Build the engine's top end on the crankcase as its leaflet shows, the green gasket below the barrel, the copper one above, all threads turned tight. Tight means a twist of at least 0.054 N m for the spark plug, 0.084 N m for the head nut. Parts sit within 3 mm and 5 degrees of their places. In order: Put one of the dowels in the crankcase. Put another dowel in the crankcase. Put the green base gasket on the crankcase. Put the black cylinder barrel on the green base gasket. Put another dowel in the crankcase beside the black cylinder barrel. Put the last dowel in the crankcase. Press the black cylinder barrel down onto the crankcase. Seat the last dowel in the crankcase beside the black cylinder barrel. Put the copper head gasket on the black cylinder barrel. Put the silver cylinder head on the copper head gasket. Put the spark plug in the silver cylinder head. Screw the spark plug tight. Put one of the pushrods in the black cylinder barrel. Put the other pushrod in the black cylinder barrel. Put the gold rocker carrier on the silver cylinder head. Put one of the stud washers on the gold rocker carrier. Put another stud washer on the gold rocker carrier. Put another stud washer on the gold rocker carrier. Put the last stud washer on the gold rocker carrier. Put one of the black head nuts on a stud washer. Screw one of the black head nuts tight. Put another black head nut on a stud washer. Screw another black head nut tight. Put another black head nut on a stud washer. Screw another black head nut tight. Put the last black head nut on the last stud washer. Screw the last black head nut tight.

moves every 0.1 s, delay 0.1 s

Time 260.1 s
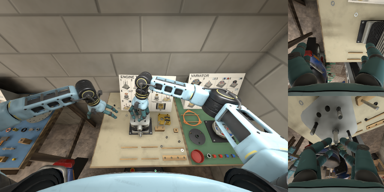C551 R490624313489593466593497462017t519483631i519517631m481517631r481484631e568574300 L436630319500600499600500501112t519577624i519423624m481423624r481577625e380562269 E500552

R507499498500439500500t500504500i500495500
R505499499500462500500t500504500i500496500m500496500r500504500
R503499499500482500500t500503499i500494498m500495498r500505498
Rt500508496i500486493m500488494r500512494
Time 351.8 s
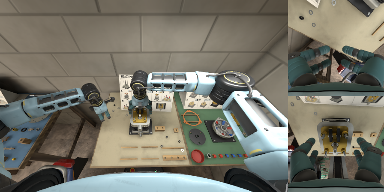C551 R495620322499600499600501501100t519442631i519558631m481558631r481442631e568557304 L437643325500600499551499414024t519520609i519480609m481480609r481519609e383564273 E500552

R573489495 L543550526
R579500495500500499500 L543550526
R580508495 L540550525
R574517495500500499500 L534548521
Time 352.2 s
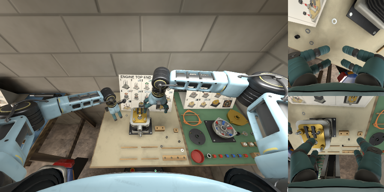C551 R517617321499600500600501501100t519442631i519558631m481558631r481442631e587554298 L449660334500600498551499414024t519520609i519480609m481480609r481519609e396573285 E500552

R565524495e548503464 L525544516
R551524495500500499500 L515537509
R537520496 L507529504
R522512497 L502519501
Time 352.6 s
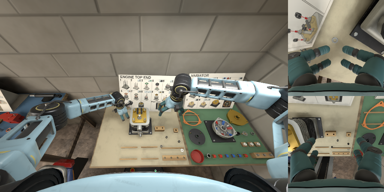C551 R537624320499600500600501501100t519442631i519558631m481558631r481442631e603555286 L457674339500600498551499414024t519520609i519480609m481480609r481519609e410582291 E500552

L500509500
hold
hold
hold
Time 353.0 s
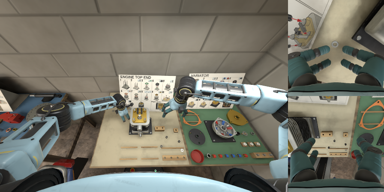C551 R541626320500600500600500501100t519442631i519558631m481558631r481442631e607556283 L458678340500600500551500414024t519520609i519480609m481480609r481519609e413584291 E500552

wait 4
R498500499
hold
hold
hold
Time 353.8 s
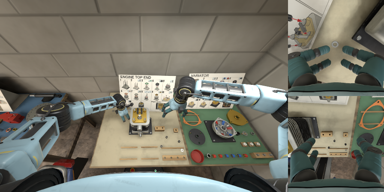C551 R541626320500600500600500501100t519442631i519558631m481558631r481442631e607556283 L458678340500600500551500414024t519520609i519480609m481480609r481519609e413584291 E500552

hold
L499504499
L499509500
L499513500
R500499499 L499513500
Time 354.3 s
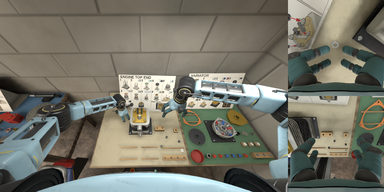C551 R541627320500600500600500501100t519442631i519558631m481558631r481442631e607556284 L457679340500600500551500414024t519520609i519480609m481480609r481519609e414585291 E500552

L500509499
L500505498
L500502498
Lt500495500i500505500m500505500r500495500
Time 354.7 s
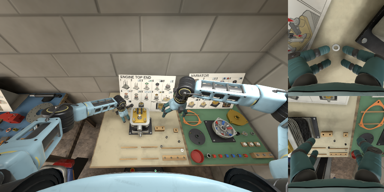C551 R541626320500600500600500501100t519442631i519558631m481558631r481442631e607556284 L457682340500600500551500414024t519520609i519480609m481480609r481519609e416586291 E500552

hold
hold
Lt500496501i500504501m500504501r500496501
Lt500496501i500504501m500504501r500496501
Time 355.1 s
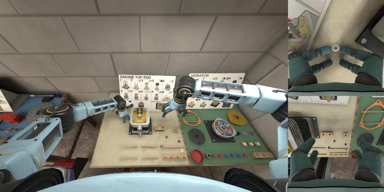C551 R541626320500600500600500501100t519442631i519558631m481558631r481442631e606556284 L457682340500600500551500414016t519516608i519484608m481484608r481515608e416586291 E500552

Lt500496501i500504501m500504501r500496501
Lt500495500i500505500m500505500r500495500
Lt500495500i500505500m500505500r500495500
Lt500495500i500503500m500505500r500495500
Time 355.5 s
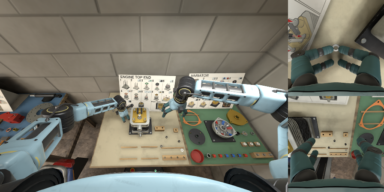C551 R541626320500600500600500501100t519442631i519558631m481558631r481442631e606556284 L457682341500600500551500414008t519512609i519488609m481488609r481511609e416586291 E500552

Lt500500499i500501500m500505500r500495500
Lt500499499m500501500r500499500
Lt500498498i500504497m500501498r500499498
Lt500496498i500505497m500502497r500498497
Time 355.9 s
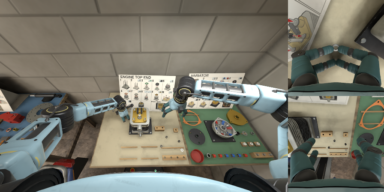C551 R541626320500600500600500501100t519442631i519558631m481558631r481442631e606556284 L457682341500600500551500414007t519511609i519488609m481493609r481507609e416586291 E500552

hold
hold
L499497499
L499492499
L499487499
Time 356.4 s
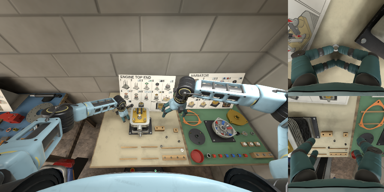C551 R541626320500600500600500501100t519442631i519558631m481558631r481442631e606556284 L457682340500600500551500414007t519511609i519488609m481493607r481506607e415586291 E500552

L500482499
L500473498
L500462498
L501448498
